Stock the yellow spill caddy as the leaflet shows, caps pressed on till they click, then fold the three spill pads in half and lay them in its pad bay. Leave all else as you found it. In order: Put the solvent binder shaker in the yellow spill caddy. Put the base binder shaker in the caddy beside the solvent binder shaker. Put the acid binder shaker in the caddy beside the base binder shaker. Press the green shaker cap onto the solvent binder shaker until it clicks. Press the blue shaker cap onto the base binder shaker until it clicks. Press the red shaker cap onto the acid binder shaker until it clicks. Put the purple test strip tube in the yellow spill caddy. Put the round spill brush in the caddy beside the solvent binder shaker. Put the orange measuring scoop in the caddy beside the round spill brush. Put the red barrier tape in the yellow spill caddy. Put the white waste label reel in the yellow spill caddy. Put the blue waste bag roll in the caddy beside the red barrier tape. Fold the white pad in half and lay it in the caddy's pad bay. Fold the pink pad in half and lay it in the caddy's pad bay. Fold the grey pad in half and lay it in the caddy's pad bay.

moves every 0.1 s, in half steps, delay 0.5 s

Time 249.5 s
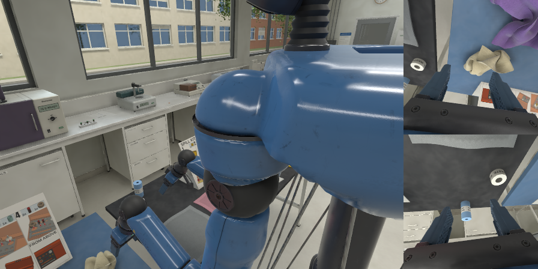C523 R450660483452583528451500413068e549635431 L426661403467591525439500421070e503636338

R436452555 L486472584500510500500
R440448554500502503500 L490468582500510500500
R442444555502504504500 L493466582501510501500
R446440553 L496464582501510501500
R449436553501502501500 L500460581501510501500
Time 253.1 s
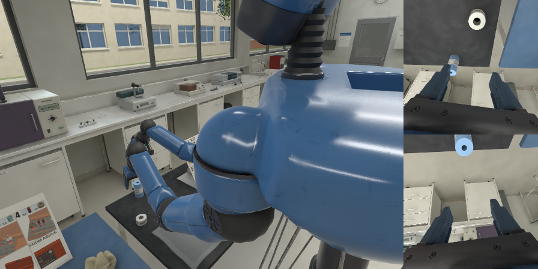C523 R404638525448579533446500416068e500609464 L419649474475590536418500442070e475616388

R501536499e500538500 L501536499e499538501
R501534499e500538500 L501534499e500538503
R500538500e500538500 L501538499e500538503
R500538500e499538501 L500538500e500538503
R500536500e500538500 L500538500e500538503
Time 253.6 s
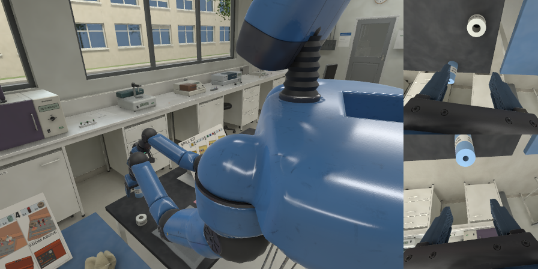C523 R404649525448579533446500416068e500620464 L419660474475590536418500442070e475627388

R500536500e500538500 L500536500e499538501
R501536499e500538500 L501536499e499538501
R501538499e500538500 L501538499e500538500
R500536500e500536500 L500536500e499536501
R500536500e499538501 L500536500e500536503
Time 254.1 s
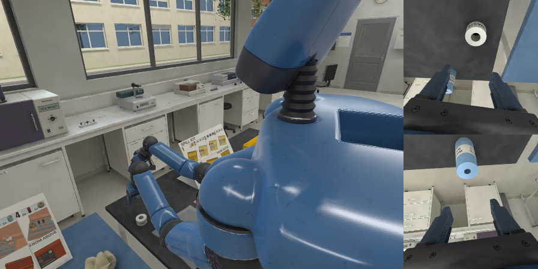C523 R404659525448579533446500416068e500630464 L419670474475590536418500442070e475638388

R500536500e500538500 L500536500e499538501
R501536499e500538500 L501536499e499538501
R501528499e499536501 L501528499e500534503
R500516500e497526500 L500518500e499526504
R500506500e499512501 Le499512504
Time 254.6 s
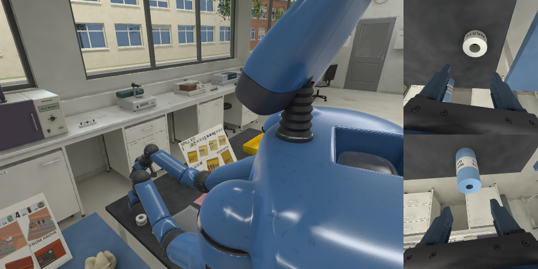C523 R404670525448579533446500416068e500641464 L419681474475590536418500442070e475648388

hold
hold
hold
hold
R497506500 L501508499
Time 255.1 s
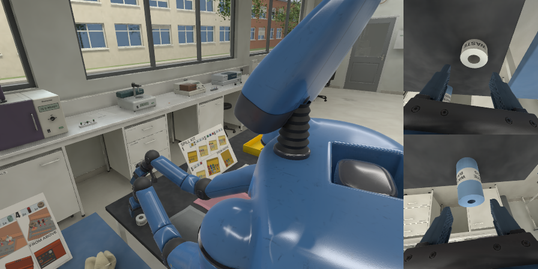C523 R404677525448579533446500416068e500650464 L419689474475590536418500442070e475658388

R497514500 L501514499
R494520500 L499520499
R493526502 L499524499
R493528502 L500528497
R493528502 L500528497
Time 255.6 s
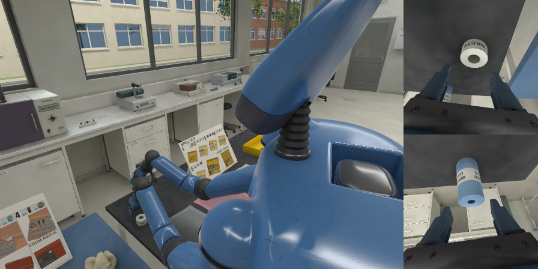C523 R404677525448579533446500416068e500651464 L419689474475590536418500442070e475658388

R492528503 L500528497
R493526502 L500526500
R496522502 L500522500499500499500
R497516500 L500514500
R499508501 L500506500
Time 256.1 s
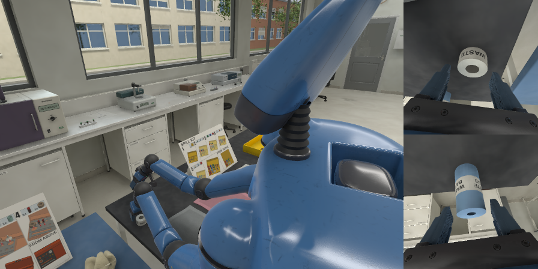C523 R402684526448579533446500416068e500650464 L418695474475590536418500442070e476660387

hold
L501500499
hold
hold
hold
